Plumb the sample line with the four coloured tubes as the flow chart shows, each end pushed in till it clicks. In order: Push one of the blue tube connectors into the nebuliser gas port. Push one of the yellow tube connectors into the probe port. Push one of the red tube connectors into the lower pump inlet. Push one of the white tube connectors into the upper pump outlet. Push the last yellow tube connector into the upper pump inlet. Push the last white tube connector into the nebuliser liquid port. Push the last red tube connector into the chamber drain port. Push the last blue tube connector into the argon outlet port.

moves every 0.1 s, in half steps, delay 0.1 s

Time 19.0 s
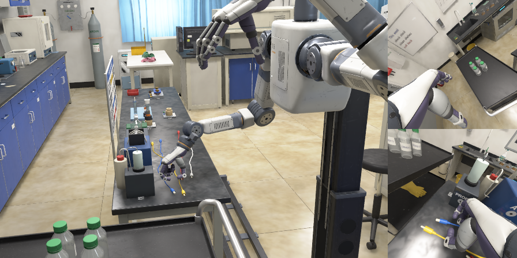C519 R473673601508594468403501478014t517525606i517565608m506543574r490540565l478539559e568619656 L517530446500600500599500512096t515512623i521394624m504394625r487393622l472396602e595538423

Rt500500501i500502501m499500500r500500501l501500500
R502504499m500500502
hold
Rl500500501
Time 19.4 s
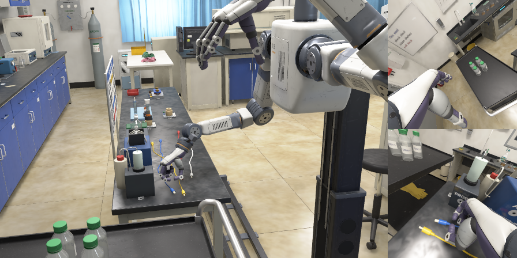C519 R473674601508594466403500477009t518530606i518564607m506543574r490540566l479539559e567619657 L517530446500600500599500512096t515512623i521394624m504394625r487393622l472396602e595538423

Rt500499500
hold
hold
R500512483500502500500
R498526467
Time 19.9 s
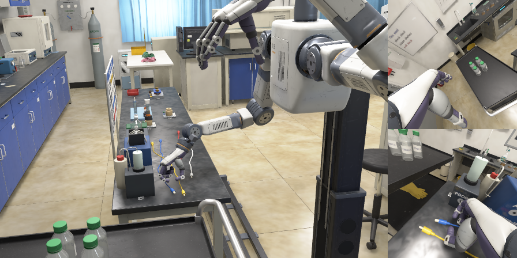C519 R473675601508594466403500477012t517528606i518566608m506543575r490540566l479539560e567619656 L517530446500600500599500512096t515512623i521394624m504394625r487393622l472396602e595538423

R499534466
R498532481
R501522494
R500510500
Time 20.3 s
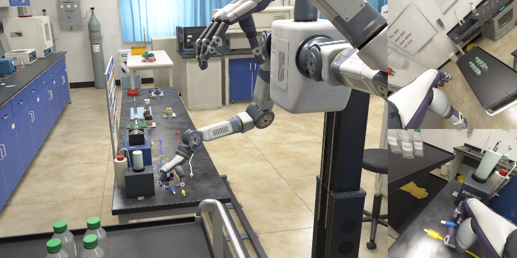C519 R472680596508594466403500478012t517528606i518566608m506543575r490540566l479539560e567621651 L517530446500600500599500512096t515512623i521394624m504394625r487393622l472396602e595538423

hold
hold
hold
R500502500
R500506500499502498500
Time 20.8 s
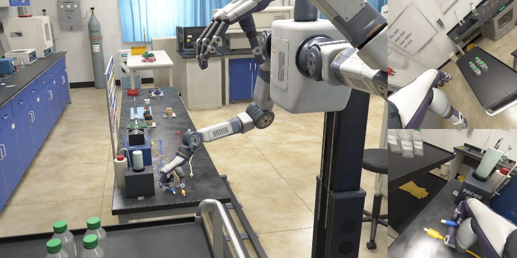C519 R473681596508594466403500478012t517528606i518566608m506543575r490540566l479539560e567621651 L517530446500600500599500512096t515512623i521394624m504394625r487393622l472396602e595538423

R500508500
R500510500
R500510500
R500512500
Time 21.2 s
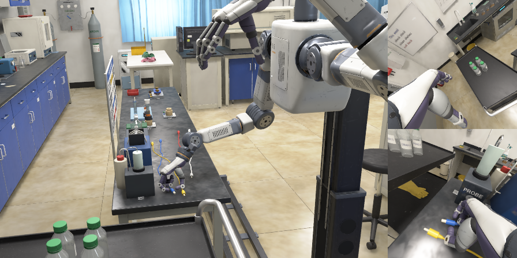C519 R473682596508593465402500478012t517528606i518566608m506543575r490540566l479539560e566621651 L517530446500600500599500512096t515512623i521394624m504394625r487393622l472396602e595538423

R499510498
R502500499
hold
hold
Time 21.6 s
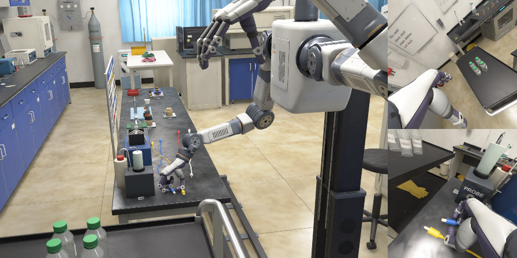C519 R473683596508593465402500478011t518528606i518566608m506543575r490540566l479539560e566621651 L517530446500600500599500512096t515512623i521394624m504394625r487393622l472396602e595539423

hold
R500500500
hold
hold
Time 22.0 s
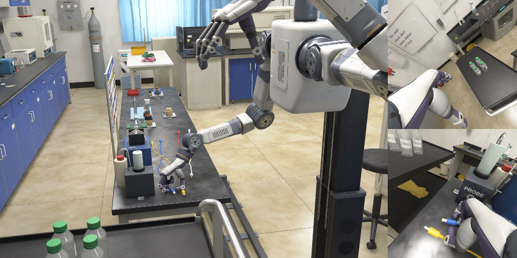C519 R473683596508593465402500478012t518528606i518566608m506543575r490540566l479539560e566621651 L517530446500600500599500512096t515512623i521394624m504394625r487393622l472396602e595538423

hold
hold
hold
Rt499505500i500495500
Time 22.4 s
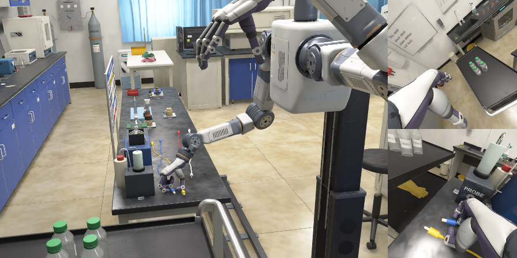C519 R473683596508593465402500478012t518528606i518566608m506543575r490540566l479539560e566621651 L517530446500600500599500512096t515512623i521394624m504394625r487393622l472396602e595538423

Rt500505500
Ri500495500
Ri501495500
Rt500502500i501495500
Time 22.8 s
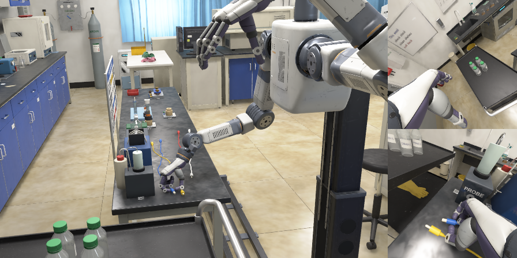C519 R473682596508593465402500478005t518532606i518561608m507543575r490540566l479539560e566621651 L517530446500600500599500512096t515512623i521394624m504394625r487393622l472396602e595538423

Rt500502500i501495500
Rt500500499i500498499
Rt500504498i500495497m500500498r500501498l500500499
Rt500507497i501492496m500500497r500500497l500500497
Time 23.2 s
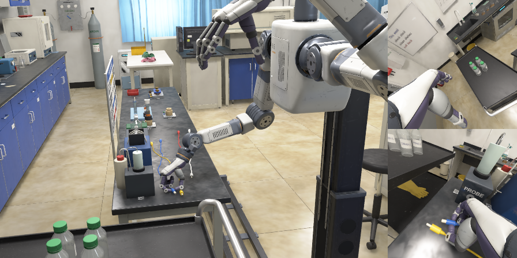C519 R473682596508593465402500478003t518532607i519557609m507543575r490540566l479539560e566621651 L517530446500600500599500512096t515512623i521394624m504394625r487393622l472396602e595538423

Rt501508497i502492496m500500497
Rt501508496m500500497r500500497l501500497
Rm500500497r500500497
R501494504i501492496m500500497r500500497l501501498
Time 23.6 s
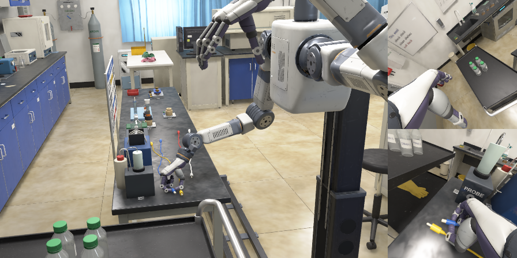C519 R473683596508593465402500478001t518533606i519556608m507543571r491540563l479539557e566621651 L517530446500600500599500512096t515512623i521394624m504394625r487393622l472396602e595538423

R502482513t500508496m500500497r500500497l500500498
R504466529500502500500
R508452544500508500500m500500497r499500497l500500498
R509446566502522499500
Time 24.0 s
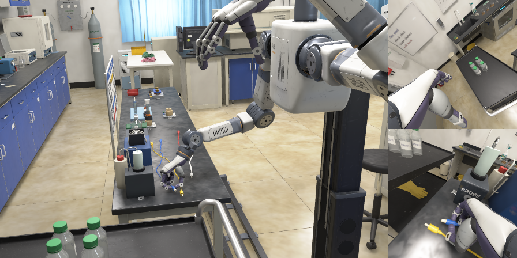C519 R473680598508593465402500479001t518534607i520556608m507544567r491540560l479539554e567621653 L517530446500600500599500512096t515512623i521394624m504394625r487393622l472396602e595538423

R504448586500538500500m500500497r500501498l500501498
R500462607500552500500
R493478622500560500500
R488494628502564499500m500501499r499501499l500501499
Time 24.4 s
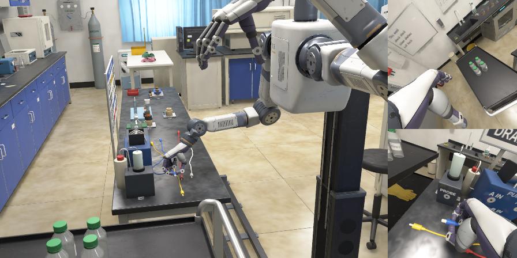C519 R474670616499593464400500505001t517534607i520556608m507544564r490541557l479540552e579619656 L517530446500600500599500512096t515512623i521394624m504394625r487393622l472396602e595538423

R487502630502564499500
R485506631502564499500
R487506630500564500500r500502499
R487506630501566502500
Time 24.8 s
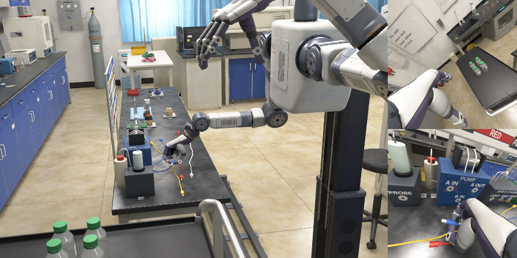C519 R471669638487594467408501540001t517534607i520556608m507545563r490541556l478541551e583621651 L517530446500600500599500512096t515512623i521394624m504394625r487393622l472396602e595538423

R485506628503566500500
R484508626502564499500
R483506628502564499500
R484506626502564499500
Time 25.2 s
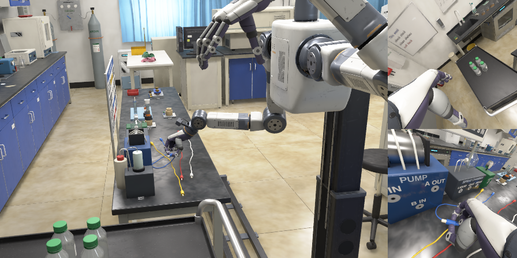C519 R468670662474594476432500574001t517534607i520556608m507545563r490543556l478541551e580624643 L517530446500600500599500512096t515512623i521394624m504394625r487393622l472396602e595538423

R483506622502562499500e434502489
R483504615500560500500e430496500
R485502604503552500500
R486502585502540499500
